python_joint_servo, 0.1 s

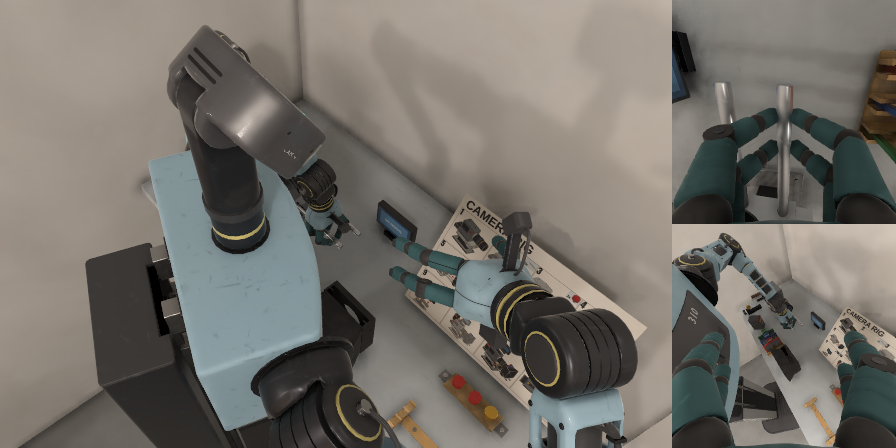R joints 46 59 0 138 128 -81 95, 282 -107 587, 4 84 -54, 96 -18 -22, 112, tips 19 -66 131, 19 66 131, -19 66 131, -19 -66 131. L joints 63 83 -118 122 -141 46 -98, 290 349 75, 14 4 -99, -93 -33 -15, 8, tips 18 12 130, 19 -12 130, -19 -12 130, -19 12 130. Torso joints 920. Base. Camera 19 -397 1113, 23 58 -78, 93 -36 0
right.servo_j([0.803, 1.036, -0.008, 2.411, 2.239, -1.417, 1.659])
right.gripper.move(0.112)
right.move_thumb(0.019, -0.066, 0.131)
right.move_index(0.019, 0.066, 0.131)
right.move_middle(-0.019, 0.066, 0.131)
right.move_ring(-0.019, -0.066, 0.131)
left.servo_j([1.106, 1.444, -2.066, 2.123, -2.460, 0.806, -1.702])
left.gripper.move(0.008)
left.move_thumb(0.018, 0.012, 0.130)
left.move_index(0.019, -0.012, 0.130)
left.move_middle(-0.019, -0.012, 0.130)
left.move_ring(-0.019, 0.012, 0.130)
torso.move(0.920)
base.move(0.000, 0.000, 0.000)

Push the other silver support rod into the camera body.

right.servo_j([0.806, 1.035, -0.011, 2.411, 2.238, -1.417, 1.660])
left.servo_j([1.106, 1.445, -2.066, 2.122, -2.459, 0.804, -1.704])
left.gripper.move(0.000)
left.move_thumb(0.018, 0.011, 0.129)
left.move_index(0.019, -0.009, 0.129)
left.move_middle(-0.019, -0.010, 0.129)
left.move_ring(-0.019, 0.010, 0.129)
